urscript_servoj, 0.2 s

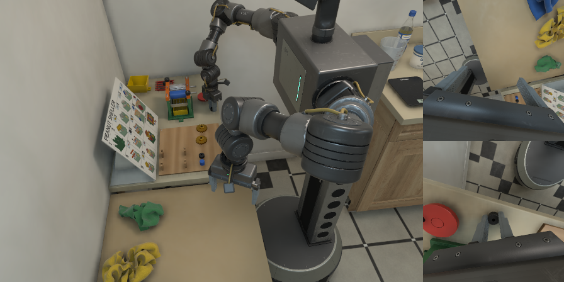R joints 80 65 -122 114 -53 -19 108, 353 -431 6, 0 0 -100, -44 90 0, 22. L joints 137 49 -130 132 -69 20 -136, 401 340 313, 1 0 -100, 84 -54 0, 110. Torso joints 841. Base. Camera 508 874 1059, -7 -71 -70, -99 16 -6
servoj([1.4008, 1.1298, -2.1376, 1.9918, -0.9163, -0.3397, 1.8804]) # right
rq_move(204) # right
servoj([2.3976, 0.8567, -2.2709, 2.3054, -1.2067, 0.3530, -2.3814]) # left
rq_move(0) # left
set_torso([0.841])
set_base([0.000, 0.000, 0.0000])

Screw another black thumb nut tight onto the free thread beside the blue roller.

servoj([1.4333, 1.1420, -2.1302, 2.0183, -0.9543, -0.3289, 1.8831]) # right
rq_move(254) # right
servoj([2.3979, 0.8577, -2.2711, 2.3064, -1.2068, 0.3525, -2.3814]) # left
set_base([0.000, 0.000, -0.0001])
